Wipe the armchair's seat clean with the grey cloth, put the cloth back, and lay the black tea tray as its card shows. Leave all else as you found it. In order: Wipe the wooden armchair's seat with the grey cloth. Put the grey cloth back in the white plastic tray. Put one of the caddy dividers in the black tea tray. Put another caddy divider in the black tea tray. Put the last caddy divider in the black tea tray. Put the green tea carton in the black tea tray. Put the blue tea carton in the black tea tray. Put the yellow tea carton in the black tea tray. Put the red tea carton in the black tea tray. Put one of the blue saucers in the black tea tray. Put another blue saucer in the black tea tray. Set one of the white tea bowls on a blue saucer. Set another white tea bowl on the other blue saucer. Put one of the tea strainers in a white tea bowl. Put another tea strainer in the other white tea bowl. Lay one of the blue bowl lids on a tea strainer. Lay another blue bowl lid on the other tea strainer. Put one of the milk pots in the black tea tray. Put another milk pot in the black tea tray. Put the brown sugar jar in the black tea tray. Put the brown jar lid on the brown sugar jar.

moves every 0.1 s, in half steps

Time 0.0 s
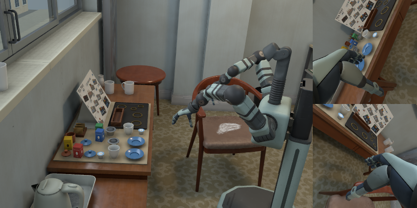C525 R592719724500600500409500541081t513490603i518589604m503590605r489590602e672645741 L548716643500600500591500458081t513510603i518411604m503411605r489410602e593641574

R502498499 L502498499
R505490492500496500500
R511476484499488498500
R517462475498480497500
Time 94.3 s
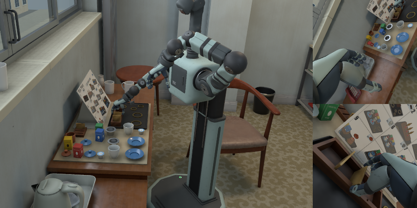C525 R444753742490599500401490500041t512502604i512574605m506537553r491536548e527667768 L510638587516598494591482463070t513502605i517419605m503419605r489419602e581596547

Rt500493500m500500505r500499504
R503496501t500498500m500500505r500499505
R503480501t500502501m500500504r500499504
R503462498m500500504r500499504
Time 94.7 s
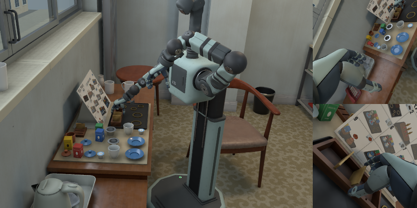C525 R444751742490600500400490500048t512497604i512578605m506537560r491534554e528667768 L510638587516598494591482463070t513502605i517419605m503419605r489419602e581596547

R502454499t500503500e510476508
R502458499e511478507
R503474501e507488503
hold
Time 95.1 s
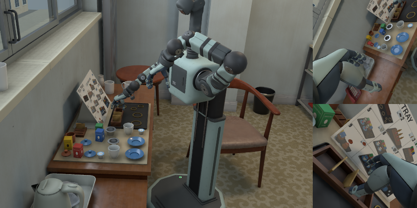C525 R445744742490599500401490500045t512500604i512578605m505537562r491534556e530662770 L510638587516598494591482463070t513502605i517419605m503419605r489419602e581596547

hold
hold
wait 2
Re484484505
Re469466510
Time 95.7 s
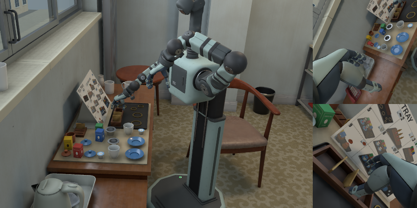C525 R445744742490599500401490500045t512500604i512578605m505537562r491534556e529661770 L510638587516598494591482463070t513502605i517419605m503419605r489419602e581596547

R501498502e463458512
Re460462508
R498496494i500501500e457464506
R494492471e452474502
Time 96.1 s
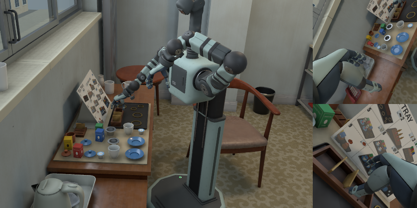C525 R444744741490600500400490500046t512500604i512579605m505537562r491534556e520653772 L510638587516598494591482463070t513502605i517419605m503419605r489419602e581596547

R485488446502500499500
R473484420503502498500
R464482405508502497500
R458484399510500496500
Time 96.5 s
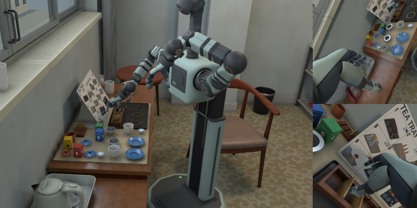C525 R439741727491600502400491500046t512500604i512579605m505537562r491534556e505652770 L510638587516598493591482463070t513502605i517419605m503419605r489419602e581596547

R451486403514500496500
R444488415516502495500e322446405
R436490422516502495500
R427496425514504496500
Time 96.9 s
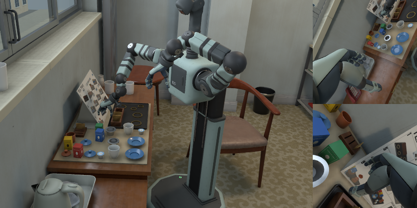C525 R426740706496599514400495500046t512500604i512579605m505537562r491534556e471643752 L509638587517598493591482463070t513502605i517419605m503419605r489419602e581596547

R414498431514504496500
R405504447516504495500
R397510464515502493500
R394516486511502495500
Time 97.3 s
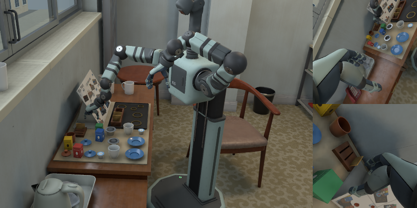C525 R406741696500597524400499502046t512500604i512579605m505537562r491534556e454641725 L510638587516598494591482463070t513502605i517419605m503419605r489419602e581596547

R398518503
R415516516503500501500
R437512521
R467506516
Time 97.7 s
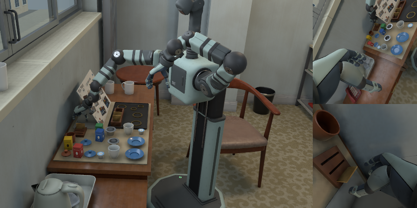C525 R390745698501597526400500502046t512500604i512579605m505537562r491534556e451645715 L510638587516598494591482463070t513502605i517419605m503419605r489419602e581596547

R490500506
hold
hold
R504516495
R506534491
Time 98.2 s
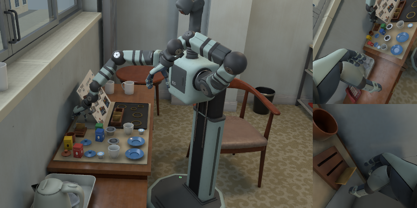C525 R389746699500597526400500502046t512500604i512579605m505537562r491534556e451647714 L510638587516598494591482463070t513502605i517419605m503419605r489419602e581596547

R505544492
R502538496
R502524499
hold
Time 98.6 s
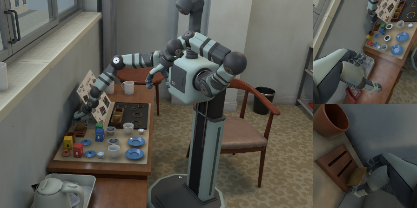C525 R389754698500597526400500502046t512500604i512579605m505537562r491534556e451653710 L509638587516598494591482463070t513502605i517419605m503419605r489419602e581596547

R503498501
hold
Rt500503500i500499500
R503500501497500499500t500506500i500495500
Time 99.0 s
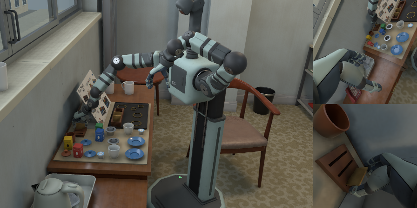C525 R390754698500597526400500502045t512500604i512579605m505537562r491534556e451653710 L510638587516598494591482463070t513502605i517419605m503419605r489419602e581596547

R504500502t500509500i500492500
Rt500505500i500490500
Rt500504500i500496500
Rt500502500
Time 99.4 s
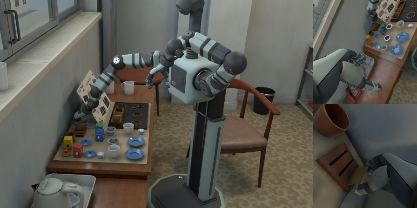C525 R390754698501597525400500502036t512506604i512572605m505537562r491534556e451653711 L510638587516598494591482463070t513502605i517419605m503419605r489419602e581596547

Rt501509500i501494500m500500499r500500499
Rt501514499i501487499m500500497r500500497
R500496500t501516499i501484499
R500484500t501517498i502483498m500500497
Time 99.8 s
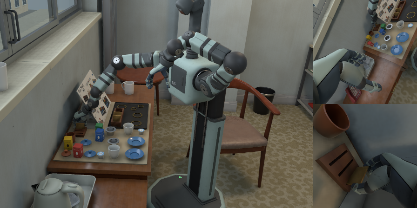C525 R390754698501597525400500502034t512508604i512571605m506537560r491534553e451653711 L510638587516598494591482463070t513502605i517419605m503419605r489419602e581596547

R503468501t501517498m500500497r500500498
R504456500t501518498r500500498
R510448496i501483498m500500497r500500498
R534440490e506458532
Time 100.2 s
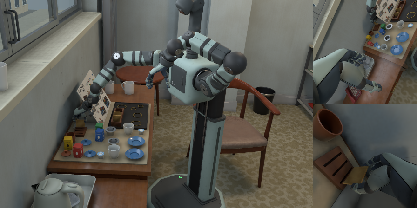C525 R390746698501597524400500502034t512508604i513571605m506537557r491534551e451646714 L510638587516598494591482463070t513502605i517419605m503419605r489419602e581596547

R562438482m500500498r500500498e510456541
R586446483501500497500m500500498
R600456494
R606468514501500494500m500500498r500501498
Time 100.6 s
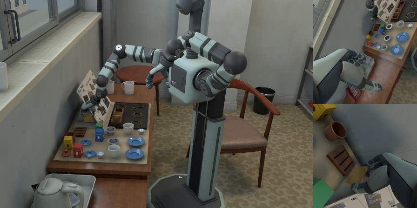C525 R406735695501597525400501502034t512508604i513571605m506537554r492534549e454638724 L510638587516598494591482463070t513502605i517419605m503419605r489419602e581596547

R603478536500500493500
R594488559500502493500e539498577
R585494574500502493500
R572500587500500493500m500501499r500501499
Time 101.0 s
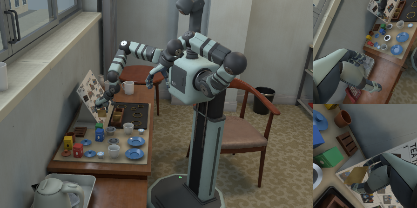C525 R425732706505597525400505503034t512508604i513571605m506537553r491535548e462636740 L510638587516598494591482463070t513502605i517419605m503419605r489419602e581596547

R561502594
R555508598501500494500
R547512598500500493500e652580603
R542516601498500494500e663580575
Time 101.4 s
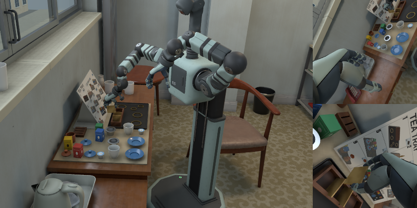C525 R436733726509596525400509502034t512508604i513571605m506538552r491536547e488648764 L510638587516598494591482463070t513502605i517419605m503419605r489419602e581596547

R538518606500500496500e653562548
R535522604502500496500e623540526
R531528594
R522536569
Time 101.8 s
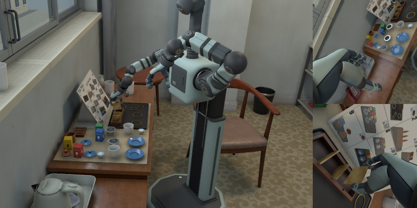C525 R443738748512596525401512503034t512508604i513571605m506538552r491536547e514657771 L510638587516598494591482463070t513502605i517419605m503419605r489419602e581596547

R514536541
R508522516
hold
hold
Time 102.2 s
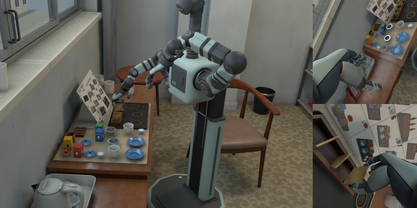C525 R445743753512596526401512503034t512508604i513571605m506538552r491536547e517658771 L509638587516598494591482463070t513502605i517419605m503419605r489419602e581596547

R502498499
hold
R498498504
R493500507500502500500t503517498r500501500
R494500506
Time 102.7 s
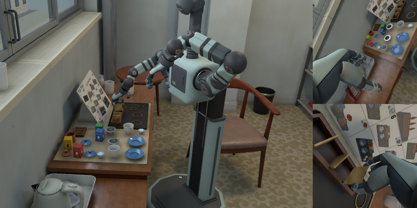C525 R444743754512596526401512503034t513508604i513571605m506538552r491536547e517658771 L510638587516598494591482463070t513502605i517419605m503419605r489419602e581596547

R499498503
hold
Rt500517498
hold
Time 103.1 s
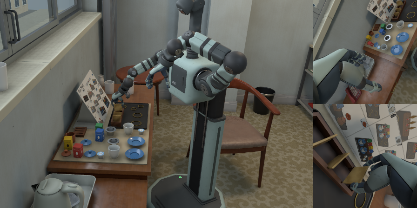C525 R444743755512596526401512504034t514508604i513571605m506538552r491536547e516658771 L510638587516598494591482463070t513502605i517419605m503419605r489419602e581596547

hold
R503498501500498500500
R502498503500496500500
R502498503500496500500
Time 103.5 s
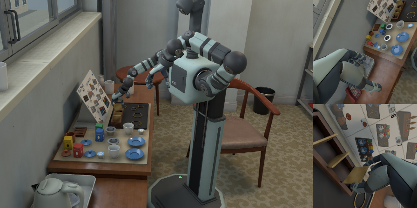C525 R444743755512596526401512502034t514508604i513571605m506538552r491536547e517658771 L509638587516598494591482463070t513502605i517419605m503419605r489419602e581596547

R503500501
hold
Rt499517498
hold
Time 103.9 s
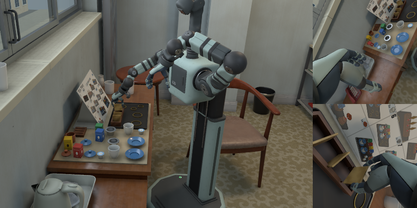C525 R444744755512596526401512501034t513508604i513571605m506538552r491536547e517658771 L509638587516598494591482463070t513502605i517419605m503419605r489419602e581596547

hold
hold
R503498498
hold
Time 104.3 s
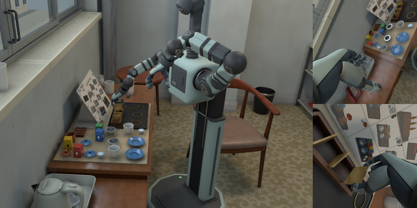C525 R444744755512596526401512501034t512508604i513571605m506538552r491536547e517658771 L509638587516598494591482463070t513502605i517419605m503419605r489419602e581596547

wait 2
R502498499
hold
R502500496
R503502498
R502502499
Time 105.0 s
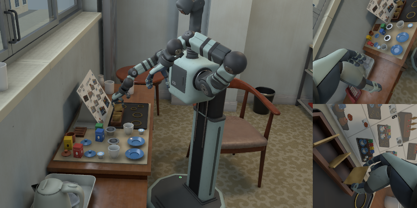C525 R444744754512596526401512501034t512508604i513571605m506538552r491536547e517658771 L509638587516598494591482463070t513502605i517419605m503419605r489419602e581596547

R500504500
R500504500
R500504500
hold
